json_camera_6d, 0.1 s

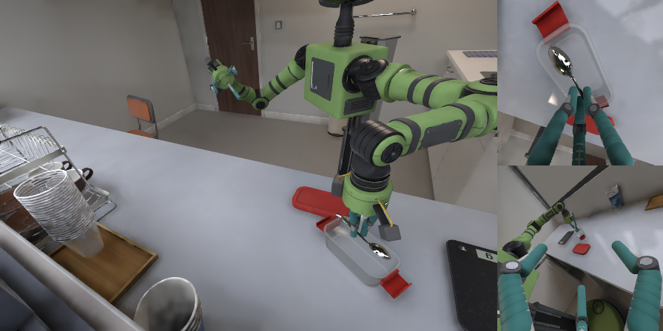R -68 -297 885, 33 62 -71, -94 29 -19, 102. L 247 145 521, 14 80 59, -87 39 -32, 11. Camera 526, -9 -82 -57
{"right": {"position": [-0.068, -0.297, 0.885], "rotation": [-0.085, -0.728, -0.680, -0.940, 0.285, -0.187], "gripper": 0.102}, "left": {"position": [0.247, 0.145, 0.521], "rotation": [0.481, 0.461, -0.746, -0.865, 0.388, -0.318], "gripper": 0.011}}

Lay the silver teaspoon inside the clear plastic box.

{"right": {"position": [-0.068, -0.297, 0.885], "rotation": [-0.085, -0.728, -0.680, -0.940, 0.285, -0.187], "gripper": 0.102}, "left": {"position": [0.250, 0.165, 0.533], "rotation": [0.458, 0.470, -0.755, -0.877, 0.376, -0.298], "gripper": 0.000}}
